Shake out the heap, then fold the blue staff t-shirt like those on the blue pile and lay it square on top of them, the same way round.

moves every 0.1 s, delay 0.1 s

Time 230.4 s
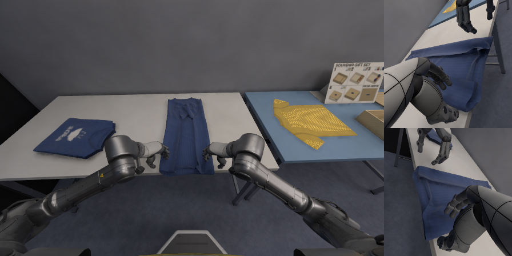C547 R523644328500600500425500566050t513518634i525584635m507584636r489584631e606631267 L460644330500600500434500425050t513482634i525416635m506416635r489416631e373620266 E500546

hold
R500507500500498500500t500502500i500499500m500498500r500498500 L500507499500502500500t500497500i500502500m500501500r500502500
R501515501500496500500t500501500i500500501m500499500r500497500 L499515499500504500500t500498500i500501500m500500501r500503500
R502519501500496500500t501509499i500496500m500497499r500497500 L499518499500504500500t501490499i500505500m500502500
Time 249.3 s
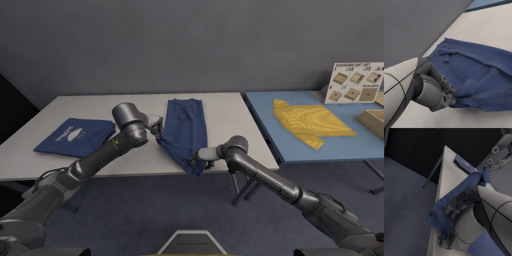C548 R509659331485599503404484522044t514520634i525581635m507581635r489582632e607629271 L458626356500600500468500405000t517459635i526446636m508449635r489449631e385617288 E500546

R500500500 Lt506458478
Lt506458478
R500500499 Lt506458478
Lt506458478
Lt506458478
Rt500501500i500499500m500498500r500498500 Lt506458478
Rt501504500i500496500m500495500r500495500 Lt506458478
Rm500495500r500494500 Lt506458478
Rt501504500i500496500m500495500r500495500 Lt506458478
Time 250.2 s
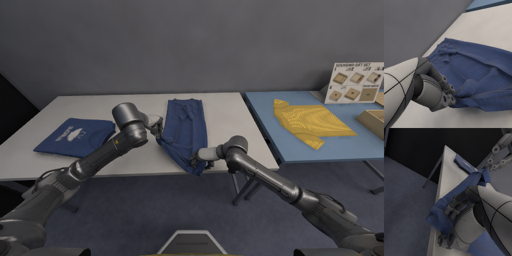C548 R509659331485599503404485522042t514521634i525580635m507579636r489580632e606629271 L458626356500600500468500405000t517459635i526446636m508449635r489449631e385617288 E500546

Rt501503500i500496500m500495500r500494500 Lt506458478
Rt500503500i500496500m500495500r500494500 Lt506458478
R500500499t500503500i500496500m500494499r500494500 Lt506458478
Rt501503500i500496500m500494499r500494500 Lt506458478
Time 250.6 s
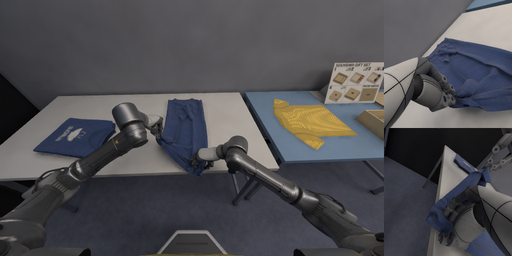C548 R509659331485599503404484522031t515526634i525574635m507572636r489571632e606629271 L458626356500600500468500405000t517459635i526446636m508449635r489449631e385617288 E500546

R500501499t501503500i500495500m500495500r500494500 Lt506458478
Rt501504500i500495500m500496500r500494500 Lt506458478
Ri499495500m500496500r500494500 Lt506458478
Rt501504500i499495500m500495500r500494500 Lt506458478
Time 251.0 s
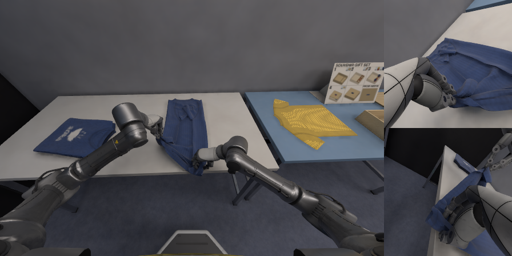C547 R509660331485599503404484522022t515530634i525570636m507566635r489564632e606629271 L458626356500600500468500405000t517459635i526446636m508449635r489449631e385617288 E500546

Rt501504500i500494500m500495500r500494500 Lt506458478
Rt501504500i500494499m500495500r500494500 Lt506458478
Rt501504501i500493500m500495500r500494500 Lt506458478
Rt501504501i500493500m500495500r500494500 Lt506458478
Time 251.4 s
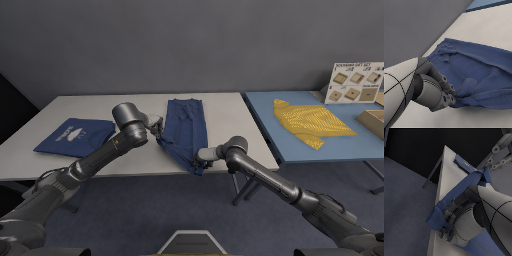C547 R509660331484599503404484522014t516533634i525566636m507561635r489558632e606629271 L458626356500600500468500405000t517459635i526446636m508449635r489449631e385617288 E500546

Rt501505500m500494500 Lt506458478
Rt501507500i499491499m500494500 Lt506458478
R501501499t501507500i499491499m500494500 Lt506458478
Rt501507499i499491498m499495499 Lt506458478
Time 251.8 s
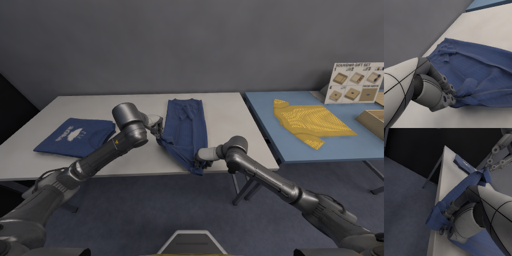C547 R509659331484599503404484522004t516538635i525560637m507556636r489552632e606629271 L458626356500600500468500405000t517459635i526446636m508449635r489449631e385617288 E500546

R501501499t502509499i499492498 Lt506458478
Rt502512497i499493498m499495498 Lt506458478
Rt503527490i497487495m499490495 Lt506458478
Rt505540481i494479490m499486492 Lt506458478
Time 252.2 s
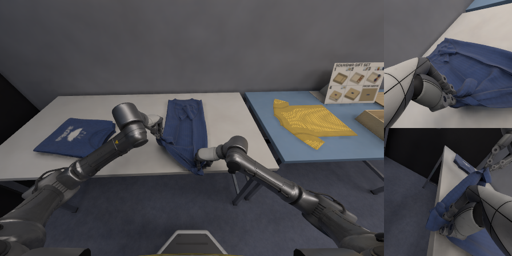C547 R509659331484599503404484522000t516538636i525554636m506555637r489552632e606629271 L458626356500600500468500405000t517459635i526446636m508449635r489449631e385617288 E500546

Rt506545477i493477488m499484491 Lt506458478
Rt506544477 Lt506458478
R501500499t506544477 Lt506458478
Rt506543477 Lt506458478
R500501499t506543477 Lt506458478
Rt506543477 Lt506458478
Rt506543477 Lt506458478
Rt506543477 Lt506458478
Rt506543477 Lt506458478
Rt506543477 Lt506458478
Rt506543477 Lt506458478
Rt506543477 Lt506458478
Rt506543477 Lt506458478
R500499499t506543477 Lt506458478
R501496501500501499500t506543477 Lt506458478
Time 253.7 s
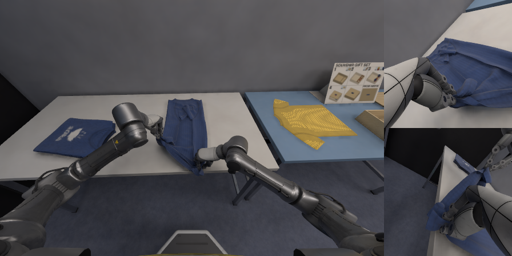C547 R509659331484599503404484522000t517540635i525554636m505556637r489552632e606629271 L458626356500600500468500405000t517459635i526445636m508449635r489449631e385617288 E500546

R503493503500503498500t506543478 Lt506458478
R504491503500504498500t506543478 Lt506458478
R504490503500504498500t506543478 Lt506458478
R503489503500504498500t506543478 Lt506458478
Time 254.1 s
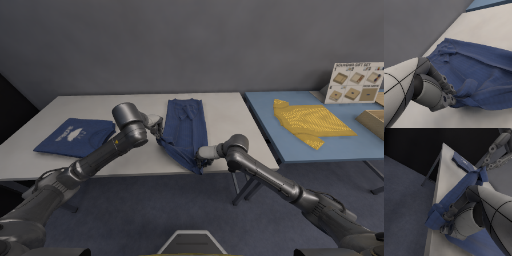C548 R510657332486599503404486525000t517540635i525554636m505556637r489552632e606629271 L458626356500600500468500405000t517459635i526445636m508449635r489449631e385617288 E500546

R503489503500503498500t506543478 Lt506458478
R503489503500503498500t506543478 Lt506458478
R503489504500503498500t506543478 Lt506458478
R502492502t506542478 Lt506458478
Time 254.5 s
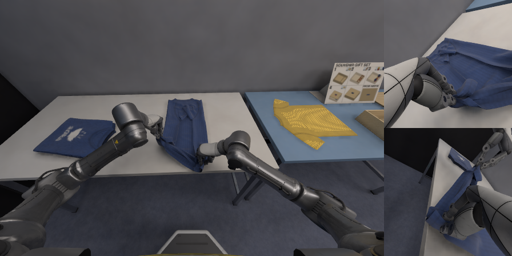C548 R511653334489599504405489530000t517541635i525554636m505556637r489552632e607628273 L458626356500600500468500405000t517459635i526445636m508449635r489449631e385617288 E500546

R501497500500501500500t506542478 Lt506458478
R500499499t506542478 Lt506458478
Rt506542478 Lt506458478
Rt506542478 Lt506458478
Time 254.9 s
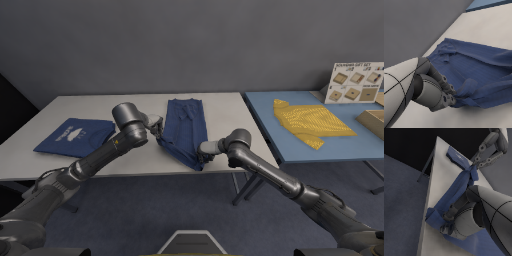C548 R512651335490599504406490532000t517541635i525554636m505556637r489552632e607627274 L458626356500600500468500405000t517459635i526445636m508449635r489449631e385617288 E500546

Rt506542478 Lt506458478
Rt506542478 Lt506458478
Rt506542478 Lt506458478
R501498500500501500500t506542478 Lt506458478
R502492506499505499500t506542478 L500498499t506458478
R504486512499510498500t506542478 L500498500500499500500t506458478
R505482516499512498500t506542478 L500498501t506458478
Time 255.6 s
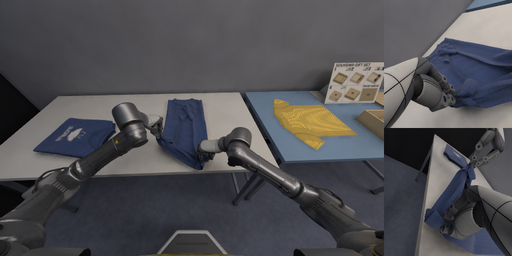C547 R513649337491600503407491537000t517541635i525554636m505556637r489552632e606627275 L458626356500600500468500405000t517459635i526445636m508449635r489449631e384617288 E500546

R505481517499512498500t506542478 L501498501t506458478
R505481516499512498500t506542478 L501497501t506458478
R505482516499512498500t506542478 L500497500500499500500t506458478
R505482516499512499500t506542478 L500497500t506458478
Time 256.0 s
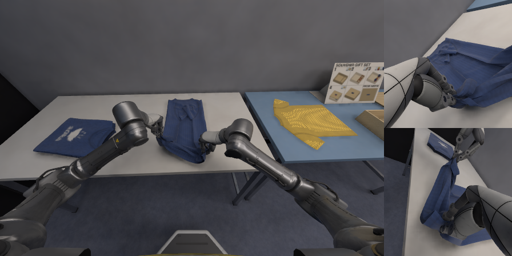C548 R515642344494600502415494553000t517541635i525554636m505555637r489552632e604626280 L458626357500600500469500405000t517459635i526445636m508449635r489449631e385616289 E500546

R505481516500512499500t506542478 Lt506458478
R505481516500512498500t506542478 L500498501500499500500t506458478
R505482516499512498500t506542478 L500498501t506458478
R505482516499512498500t506542478 L500497501t506458478
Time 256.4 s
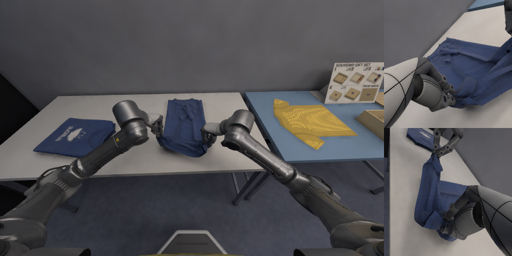C548 R517634351497600502426496567000t517541635i525554636m505555637r489552632e601624285 L458625358500600500470500405000t517459635i526445636m508449635r489449631e385616290 E500546

R505481516499512498500t506542478 L501497501501499500500t506458478
R505481516499512498500t506542478 Lt506458478
R505481516499512498500t506542478 L500497501500499500500t506458478
R503481517500511499500t506542478 L499490508500497500500t506458478
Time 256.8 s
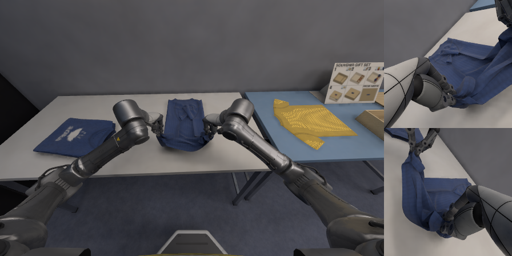C548 R520627358499600500439499579000t517541635i526554636m505555637r489552632e597621292 L458624358500600500471500404000t517459635i526445636m508449635r489449631e386616290 E500546

R501480518500510499500t506542478 L499483514500495500500t506458478
R500479518500509499500t506542478 L500480517500494500500t506458478
R500479518501508500500t506542478 L500480518500494500500t506458478
R500479518501508500500t506542478 L499480518500494500500t506458478
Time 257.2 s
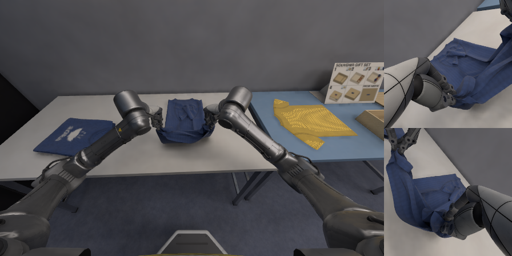C548 R520619366500600499451501587000t517541635i526554636m505555637r489552632e593616300 L458618364500600500478500403000t517459635i526446636m508449635r489449631e388613295 E500546

R500479517500509500500t506542478 L499479517500494500500t506458478
R499479517500509500500t506542478 L499479517501494500500t506458478
R500480518501509499500t506542478 L499480517501494500500t506458478
R500479518501509499500t506542478 L499480517501494500500t506458478
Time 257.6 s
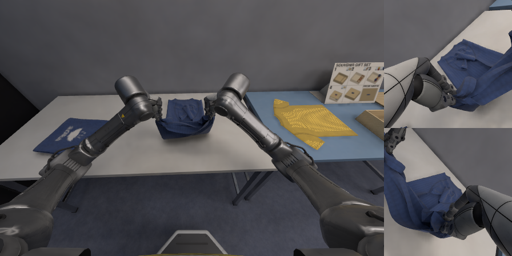C548 R520610374500600499462501593000t517541635i526554636m505555637r489552632e588611307 L457610372501600500486500401000t517459635i526446636m508449635r489449631e392608303 E500546

R500479517501508500500t506541478 L499480517500494501500t506458478
R500479517500508500500t506541478 L499479517500494501500t506458478
R500481517500508500500t506541478 L500480516501494500500t506458478
R500487510501505500500t506541478 L500487510t506458478
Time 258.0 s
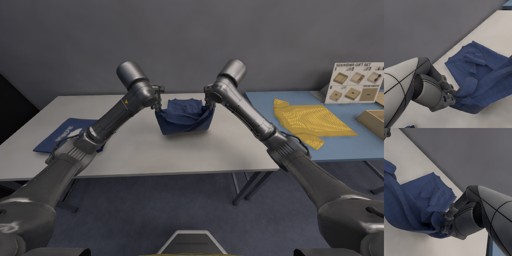C548 R520603381500600499473501596000t517542635i526554636m505555637r489552632e583604313 L457603379500600500494500400000t517459635i526446636m508449635r489449631e396602310 E500546

R500494502501502500500t506541478 Lt506458478
Rt506541478 L500499498500500500500t506458478
Rt506541478 Lt506458478
Rt506541478 Lt506458478
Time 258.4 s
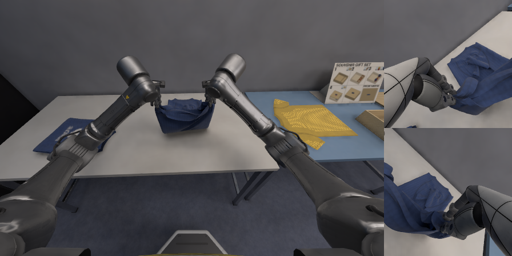C548 R520600384500600500477500597000t517542635i526554636m505555637r489552632e582602316 L457600382500600500497500400000t517459635i526446636m508449635r489449631e398600312 E500546

Rt506541478 Lt506458478
Rt506541478 Lt506458478
Rt506541478 Lt506458478
Rt506541478 Lt506458478
R501499499t506541478 Lt506458478
Rt506541478 Lt506458478
Rt506541478 Lt506458478
Rt506541478 Lt506458478
Rt506541478 Lt506458478
Rt506541478 Lt506458478
R501502498500502500500t506541478 L500499499500499500500t506458478
R502506498500504500500t506541478 L500500499500498500500t506458478
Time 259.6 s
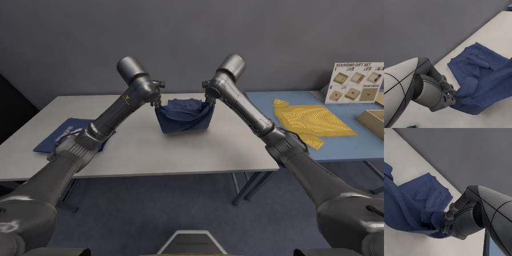C548 R520600384500600500477500597000t517542635i526554636m505555637r489552632e582602315 L457600382500600500497500400000t517459635i526446636m508449635r489449631e398600312 E500546

R502509498500506500500t506541478 L500501499500497500500t506458478
R503509499501506500500t506541478 L499502499500497500500t506458478
R503509499501506500500t506541478 L499502499500497501500t506458478
R503509498500506499500t506541478 L499502498500497501500t506458478
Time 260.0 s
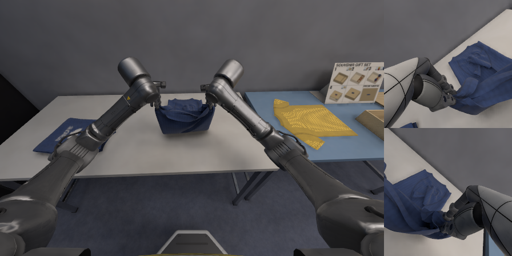C548 R521604384500600500485500599000t517542635i526554636m505555637r489552632e581604314 L456601382500600500501500400000t517459635i526446636m508449635r489449631e398600312 E500546

R503509498500506499500t506541478 L500501498500497500500t506458478
R503509498500506500500t506541478 L500501499500497500500t506458478
R502506498t506541478 Lt506458478
Rt506541478 L500500499500499500500t506458478
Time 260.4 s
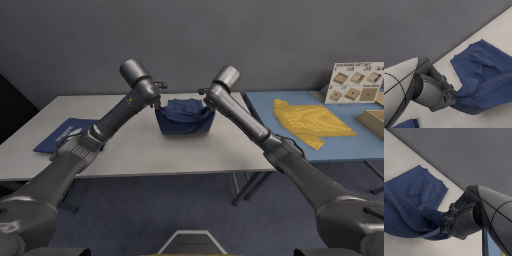C548 R522608383500600500493500600000t517542635i526554636m505555637r489552632e581607312 L456602382500600500505500400000t517459635i526446636m508449635r489449631e399601312 E500546

Rt506541478 Lt506458478
Rt506541478 Lt506458478
Rt506541478 Lt506458478
Rt506541478 Lt506458478 B501500500
Rt506541478 Lt506458478 B506500500
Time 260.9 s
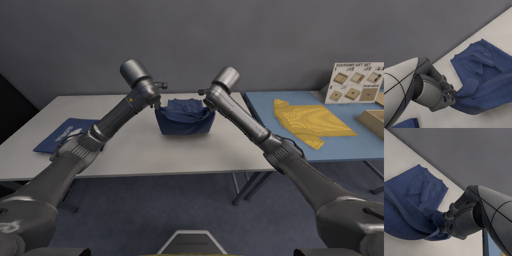C548 R522608383500600500494500600000t517542635i526554636m505555637r489552632e581608312 L456602382500600500506500400000t517459635i526446636m508449635r489449631e399601312 E500546

Rt506541478 Lt506458478 B515501500
Rt506541478 Lt506458478 B525501500
Rt506541478 Lt506458478 B534502499
Rt506541478 Lt506458478 B541502499
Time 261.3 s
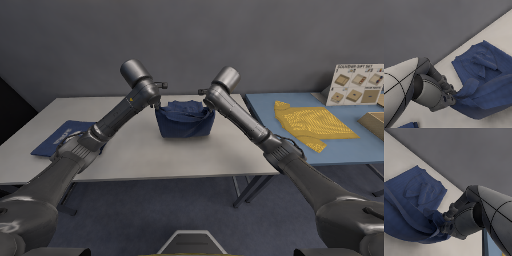C547 R522608384500600500494500600000t517542635i526554636m505555637r489552632e581608312 L456602383500600500506500400000t517459635i526446636m508449635r489449631e399601311 E500546

Rt506541478 Lt506458478 B546502499
Rt506541478 Lt506458478 B548502499
Rt506541478 Lt506458478 B548503499
Rt506541478 Lt506458478 B546503500
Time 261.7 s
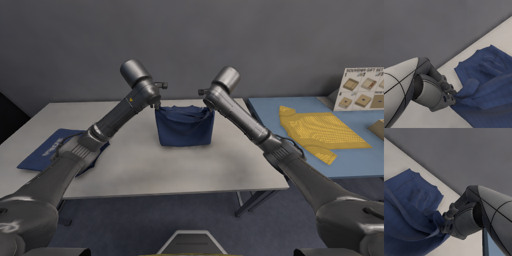C548 R522608383500600500494500600000t517542635i526554636m505555637r489552632e581607309 L456602382500600500506500400000t517459635i526446636m508449635r489449631e399601309 E500546

Rt506541478 Lt506458478 B543502500
Rt506541478 Lt506458478 B537502499
Rt506541478 Lt506458478 B528502499
Rt506541478 Lt506458478 B518501500
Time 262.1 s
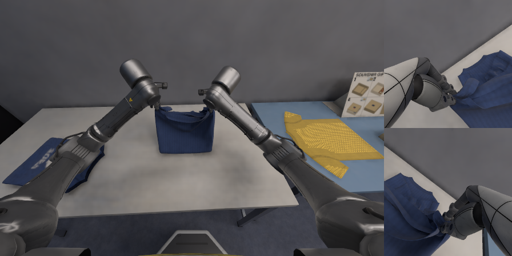C548 R522608383500600500494500600000t517542635i526554636m505555637r489552632e581607311 L456602382500600500506500400000t517459635i526446636m508449635r489449631e399601311 E500546

Rt506541478 Lt506458478 B508500500
Rt506541478 Lt506458478
Rt506541478 Lt506458478
Rt506541478 Lt506458478
